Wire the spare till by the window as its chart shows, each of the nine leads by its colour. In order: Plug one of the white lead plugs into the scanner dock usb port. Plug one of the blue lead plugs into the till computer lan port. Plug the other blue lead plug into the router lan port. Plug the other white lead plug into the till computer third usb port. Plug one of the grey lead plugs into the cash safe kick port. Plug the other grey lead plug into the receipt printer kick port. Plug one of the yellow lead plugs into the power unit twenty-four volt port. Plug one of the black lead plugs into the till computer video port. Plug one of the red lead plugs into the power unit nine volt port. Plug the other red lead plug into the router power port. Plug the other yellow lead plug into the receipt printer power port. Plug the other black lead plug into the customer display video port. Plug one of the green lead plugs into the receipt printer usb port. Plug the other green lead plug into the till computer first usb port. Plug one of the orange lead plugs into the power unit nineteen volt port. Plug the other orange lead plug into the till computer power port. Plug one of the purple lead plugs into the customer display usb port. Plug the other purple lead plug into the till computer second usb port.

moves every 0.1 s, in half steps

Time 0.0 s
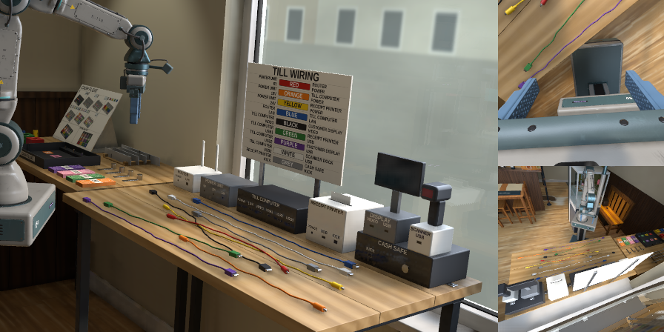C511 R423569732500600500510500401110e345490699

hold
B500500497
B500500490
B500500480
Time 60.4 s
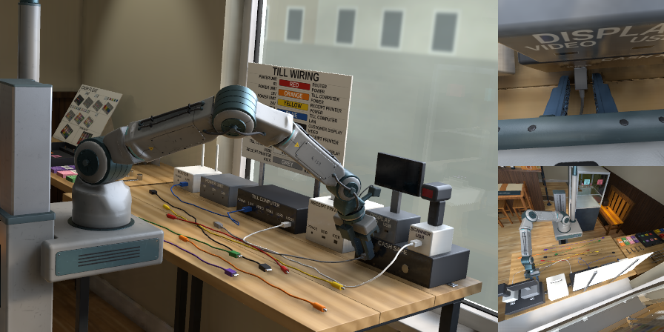C511 R588639678538587531564500423028e496546628

R488444495
R486412501500496500500
R465414522500486500503
R431452550500472502500
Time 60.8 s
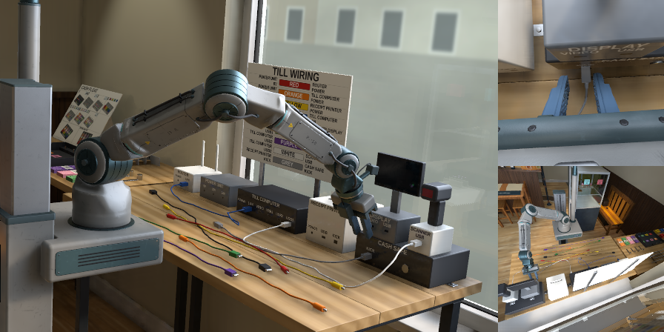C511 R583624679537587533567500426030e490536626

R408488569500460502500e477482479
R400506574500456500500e483492477
R398512574498454500500e489496485
R396514574498454502500
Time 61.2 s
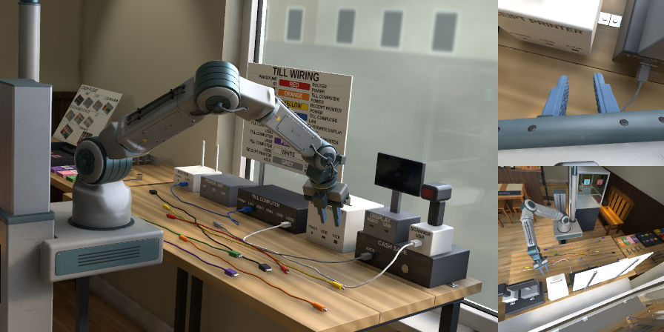C511 R562624694525588541586499450031e486533623

R396514574500454502500
R396514572500452500500
R396514572500452500500
R398514574500452502500
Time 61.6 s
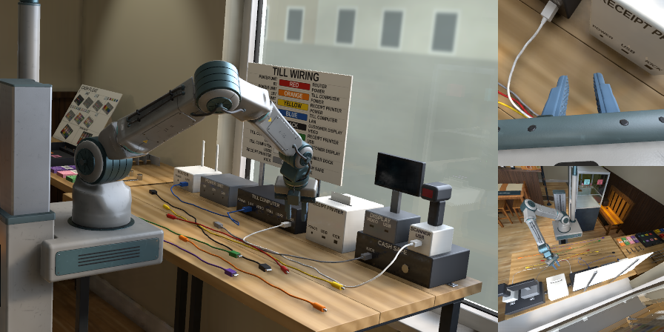C511 R540627710509588547599499483031e486533623

R398512572498452502500e519516515
R398512570498452500500e523516521
R396514570500452500500
R396514570500452500500
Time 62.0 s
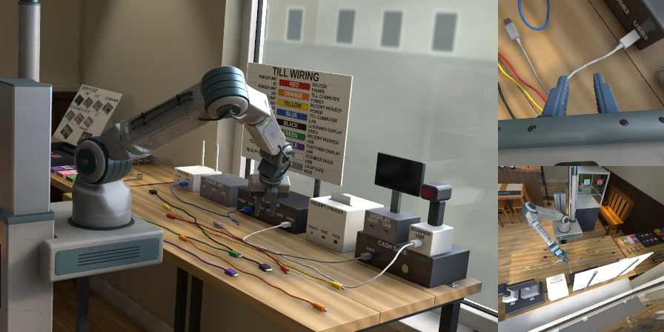C511 R517630725491589546598500519031e491536628

R398516568498454500500
R398516568498456500500
R409518561500464500500
R427520550500476500500e521514551
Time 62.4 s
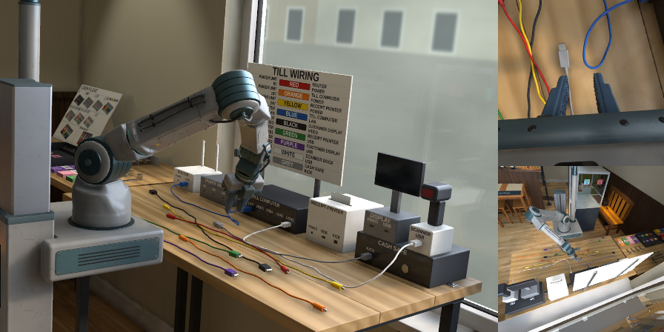C511 R496634740478589540587500549031e496538641

R444516537500484500500e514512541
R459512526500488500500e510506533
R475508515e505502522
R490504507e502502508
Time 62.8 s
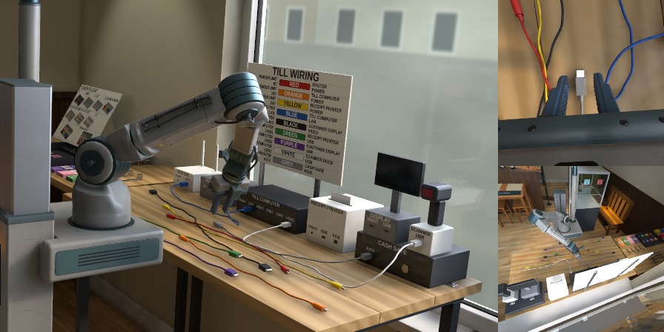C511 R487637746475589537582500557031e499539648

Re500500502
hold
hold
R504512496500502500494
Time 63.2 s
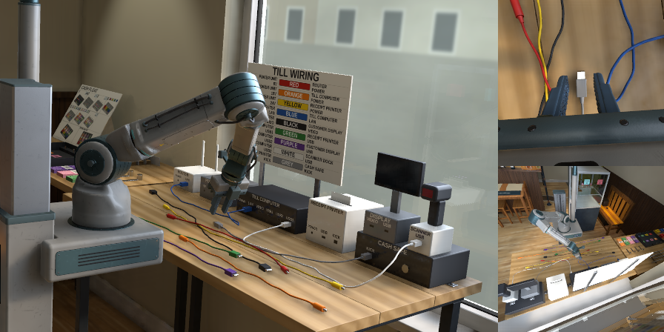C511 R487637746475589537582500557031e499539648

R505524490500504500500
R505530488500506502500
R505532490500506500500
R504530494500504500500
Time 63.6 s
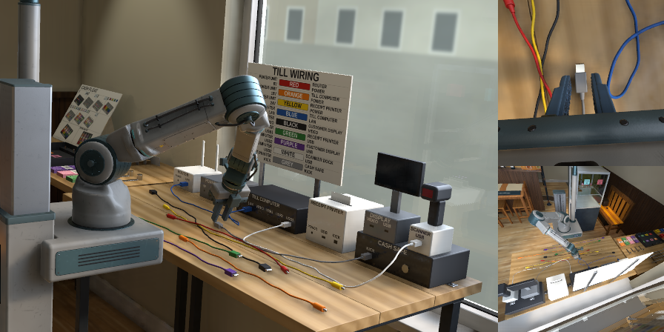C511 R488643744476589538585500553025e500541648

R502524498
R500516498
R500510500
hold
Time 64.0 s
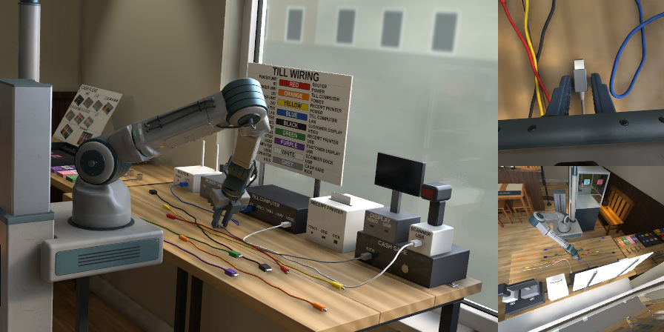C511 R488647743476589539585500553025e501543650

R500502500
hold
R500502500500500500475
hold
hold
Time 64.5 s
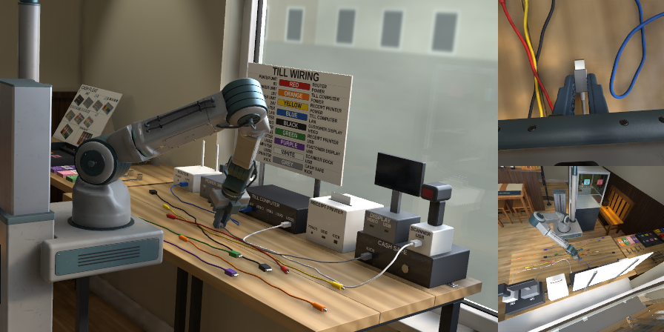C511 R488647743476589539585500553014e501543650

hold
hold
hold
R506482496500506500500
R517460489500514500500
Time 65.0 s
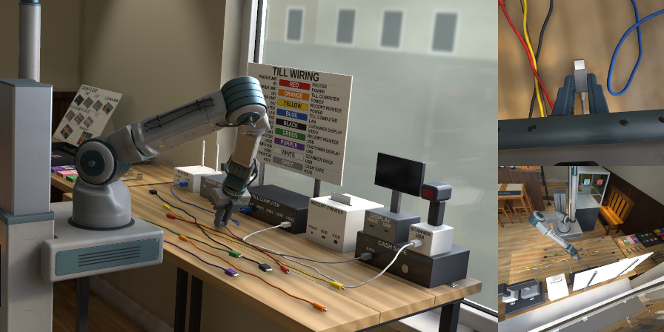C511 R489644743477589539587500550015e500542649

R543446473500530500500
R572448456500546500500
R591466441500552500500
R598486434500554500500
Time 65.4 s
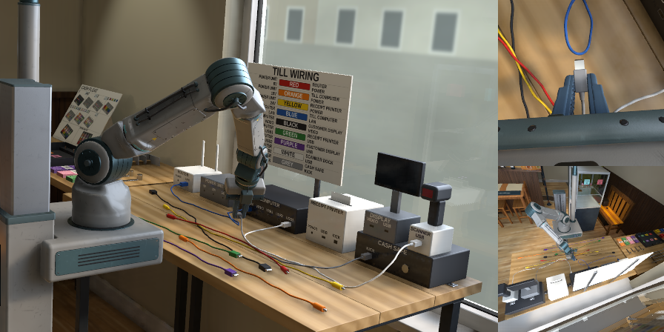C511 R505635733492589545598500519015e492531640

R602498432500556500500
R602498428500556500500
R600498428500554500500
R600498428498554500500e484484493
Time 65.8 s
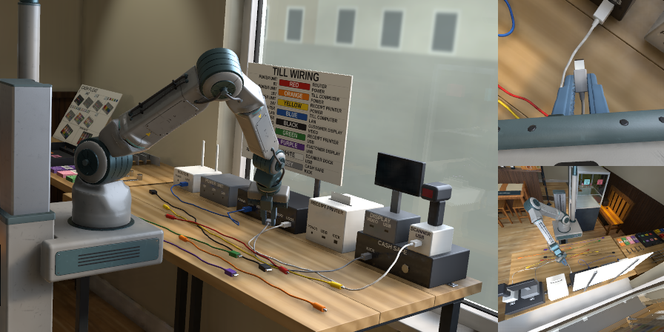C511 R527635717510589545597500477015e486526634

R602500428498556500500e488486503
R600500426500556500500e491484513
R600500426500556500500e497486520
R598502432498554500500
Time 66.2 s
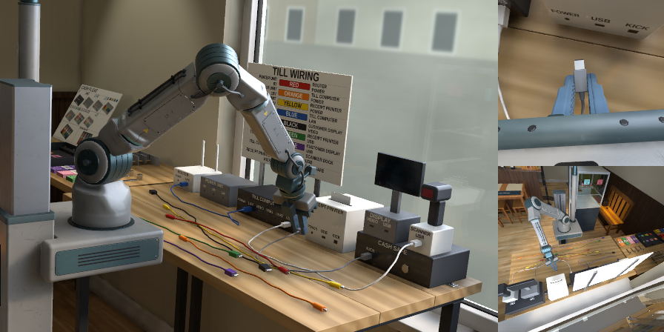C511 R549635702527589536579501439015e485524636

R583514453498544500500
R565526476498532500500
R542532498498520498500
R523528509500510498500
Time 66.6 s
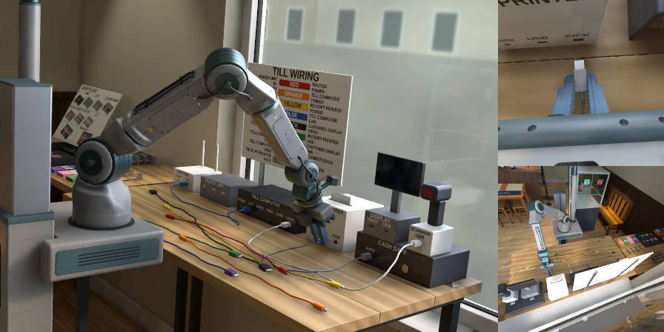C511 R562640697535589529564500423015e489526644

R508516508500504500500
R502506502
hold
hold
hold
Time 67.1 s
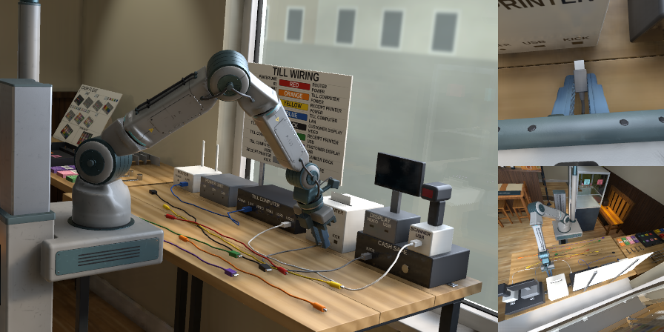C511 R562641698535589529563500423015e490527646

R506500508500500498500
R515498515502500498500
R517498515
R513500509
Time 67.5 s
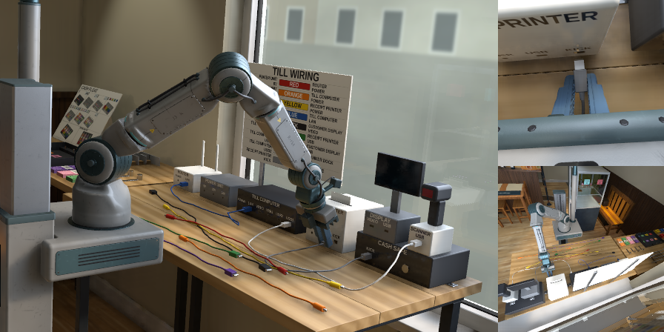C511 R565641700535589529563500423015e492529647

R508500508500500498500
R508502508
R508502506
R508502506
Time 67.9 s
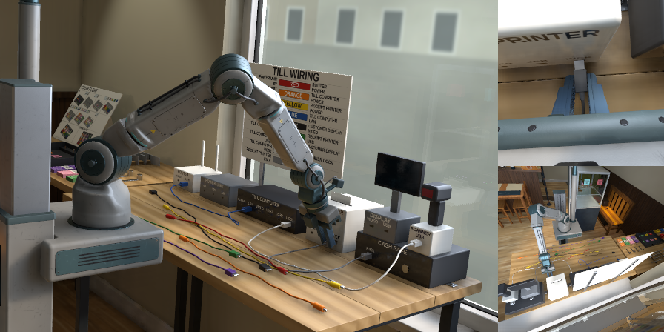C511 R567641702536588529563500423015e493529649

R508502508
R511502509
R519502515
R521502519
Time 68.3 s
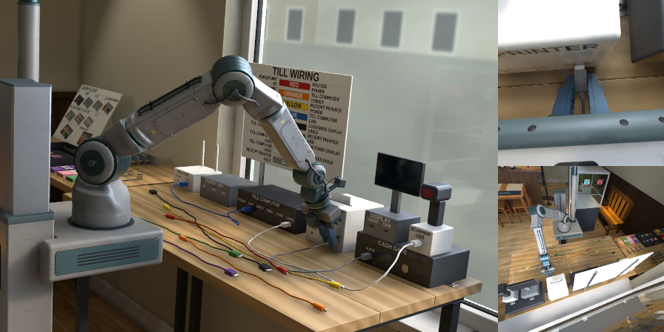C511 R568641703536589529563500423015e494531649

R521502519
hold
hold
R510502507
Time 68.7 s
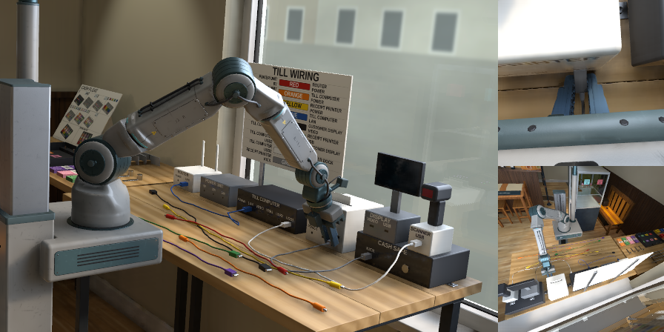C511 R569641704535589528563500423015e494532650

R504502506
R500500502
R496500496
hold
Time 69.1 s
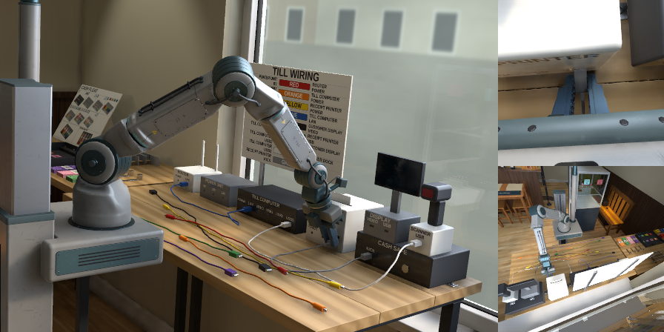C511 R569641704536589529563500423015e494531650

R494500498
hold
hold
R496500498500500502513
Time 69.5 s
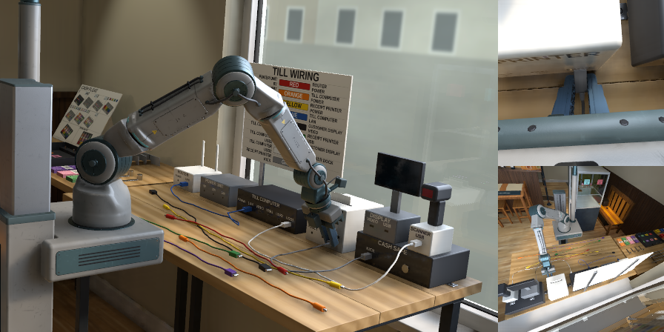C511 R569641704537588529563500422015e494530650

hold
hold
R498500500
R496490500
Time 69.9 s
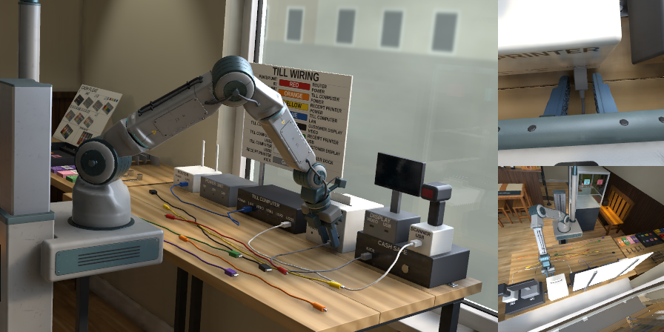C511 R568641703536589529563500422028e493531649

R492474496500498500500
R469466510500490500500
R432466536500478500500
R405474562500468500500
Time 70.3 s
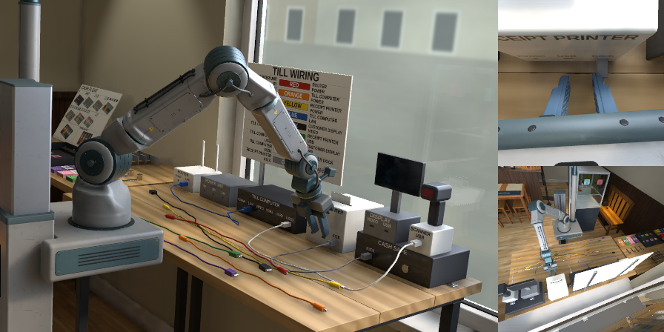C511 R558634708533589533571500430028e489525648

R396482570500462500500
R396490572500460500500
R396492572500462500500
R396492574500460502500e492492506
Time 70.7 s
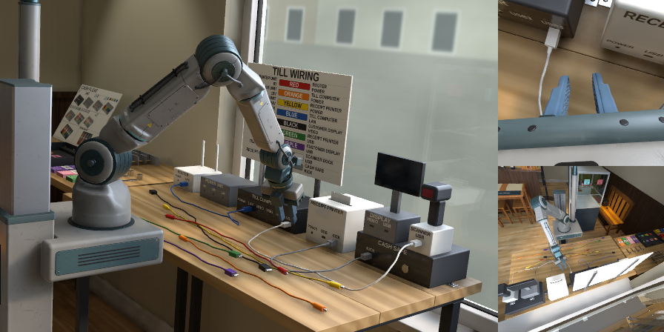C511 R535632723522589541588499453028e484519649

R396496574500460502500e498500506
R396498570500460500500
R394500572500458500500
R394500572500458502500
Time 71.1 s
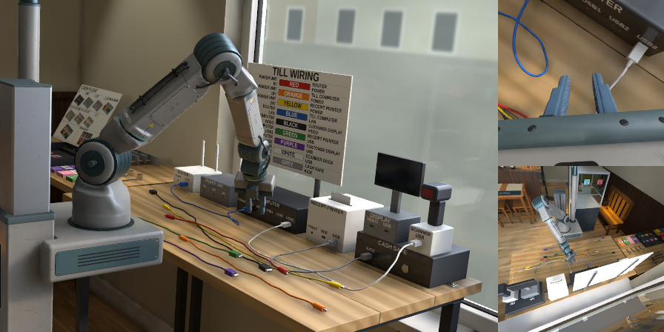C511 R512632739508589545598499483028e484518653

R396502570500458502500
R396502570500458500500
R394500570500458500500
R394500570500458502500
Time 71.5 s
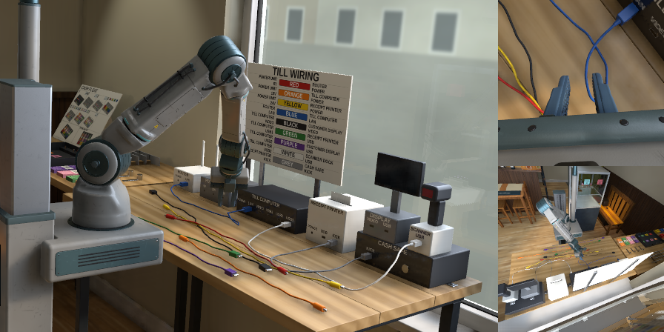C511 R489632754494589545599500514028e485520662

R396502568500460502500
R396502568502460500500e517524557
R396502566500458500500e518528561
R398504566500460500500e512530571
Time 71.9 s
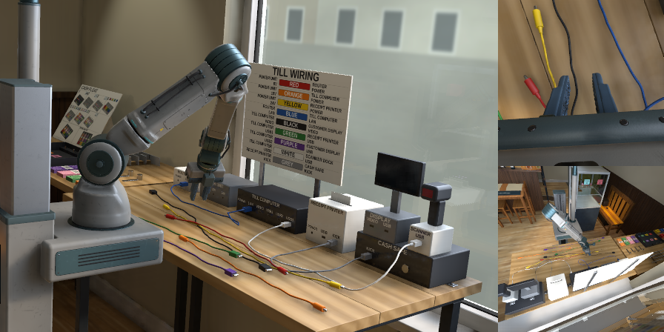C511 R467633769480589541590500544028e489525675

R398508568500464500500
R405512562500470500500
R425514548500480500500
R444514535500488500500
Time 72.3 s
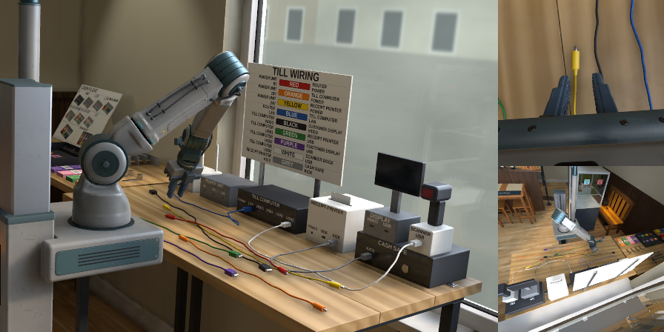C511 R448636781473589536580500561028e488530692

R459510526502492500500
R475506515500494500500
R490502507
hold
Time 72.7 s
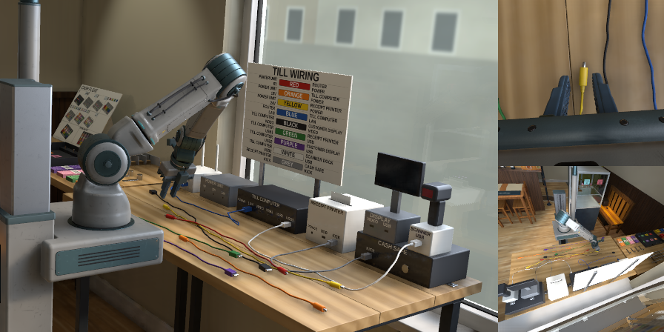C511 R444637784472589535577500563028e486531698

hold
R500510502500508500494
R498522506500514500500
R496530508500516500500
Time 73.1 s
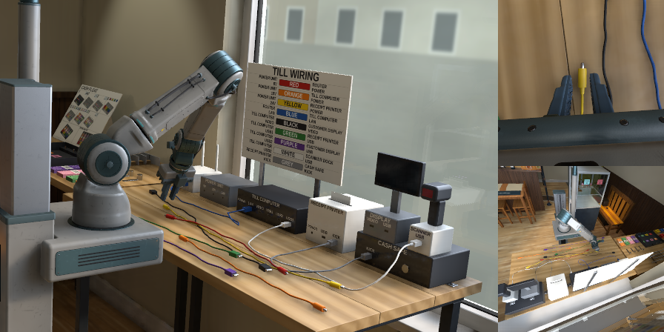C511 R444640785474589537581500558022e483530701

R498534506500516502500
R500528504500512500500
R500522502
R500516500
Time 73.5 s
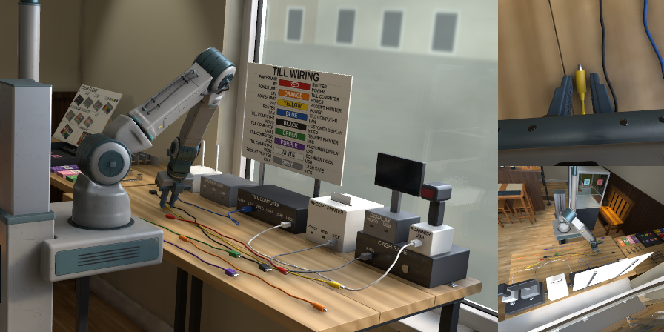C511 R443646786476589538585500552022e478529707

R500512498
R500506500
hold
R500502500500500500478
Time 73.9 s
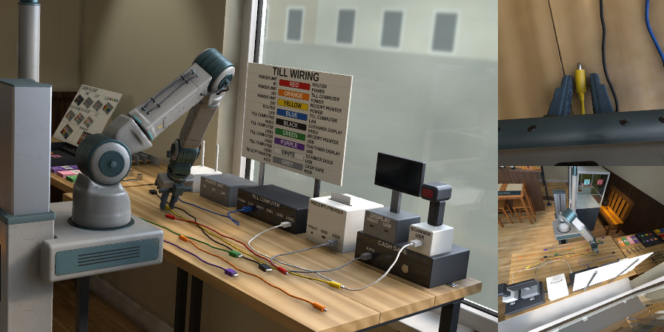C511 R444647786477589539585500552021e478529708

hold
hold
hold
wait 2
R506482502500506502500
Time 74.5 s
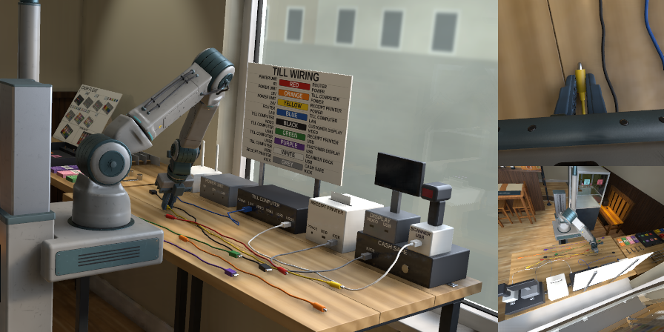C511 R444647786477589539585500552011e478529708

R514462507500514502500
R529448514500530500500
R539448522500544500500
R541466522498552500500
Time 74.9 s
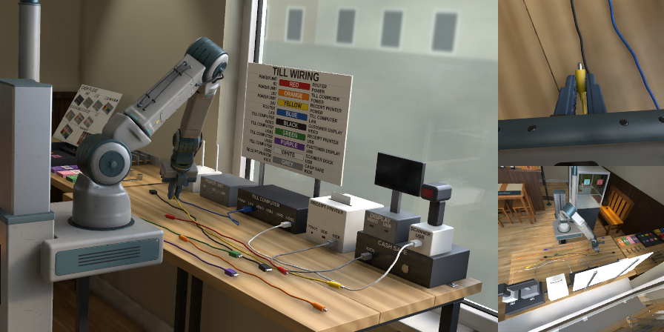C511 R449637789485589543594500533011e471521705

R543488520498554500500
R543496520500556498500
R543496520500556498500
R543496518500556498500
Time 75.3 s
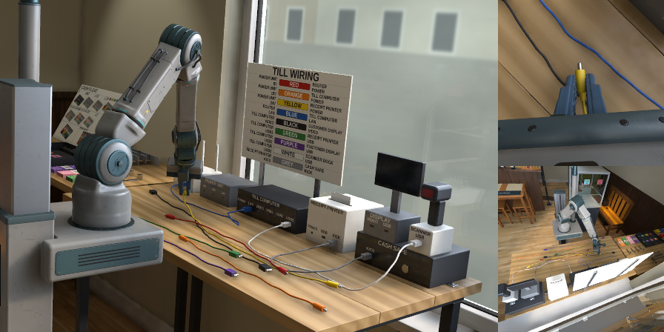C511 R458635793503589545600501492011e453514713

R545498515500554498500
R545496515500554498500
R543496516498556498500
R543498516498556498500e440516540
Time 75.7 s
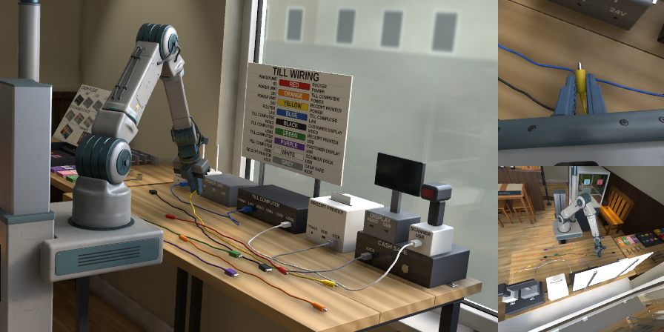C511 R468634797521589540588501452011e436514722

R543502516500554498500
R543514516500544498500
R537526518500534498500
R529532518500520498500
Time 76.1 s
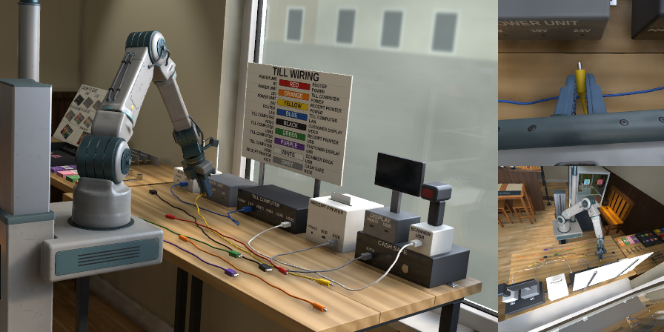C511 R476637800534589531567500426011e429520730

R521528513500510500500
R512516505
R504506502
R498500500500500500500
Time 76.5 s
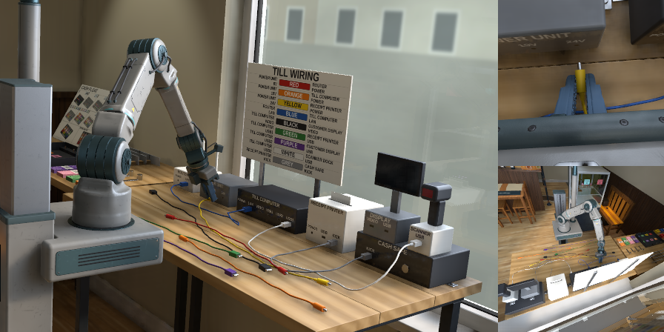C511 R479641802535589529564500423011e430524734

R498500500
hold
hold
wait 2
R508498508502500498500
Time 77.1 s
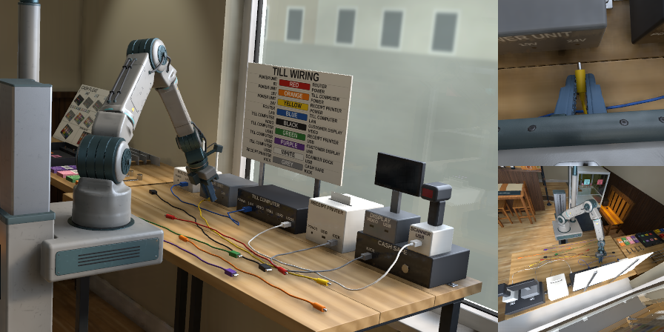C511 R479641802535589529563500423011e430524734

R515498513
R515498513
R513498511
R510500507
